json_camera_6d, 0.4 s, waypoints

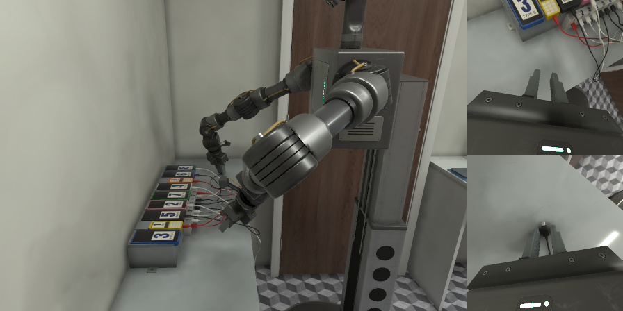R -65 84 1767, 22 79 57, 78 21 -59, 22. L -22 212 991, -45 65 61, 62 -27 74, 22. Base. Camera 1502, 0 -94 -34
{"right": {"position": [-0.065, 0.084, 1.767], "rotation": [0.584, -0.576, 0.572, 0.781, 0.207, -0.589], "gripper": 0.022}, "left": {"position": [-0.022, 0.212, 0.991], "rotation": [-0.645, -0.709, 0.285, 0.621, -0.269, 0.736], "gripper": 0.022}, "base": [0.000, 0.000, 0.000]}

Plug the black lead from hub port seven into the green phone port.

{"right": {"position": [-0.066, 0.088, 1.768], "rotation": [0.584, -0.577, 0.571, 0.781, 0.208, -0.589], "gripper": 0.022}, "left": {"position": [-0.022, 0.212, 0.991], "rotation": [-0.645, -0.710, 0.285, 0.621, -0.269, 0.736], "gripper": 0.022}, "base": [0.000, 0.000, 0.000]}
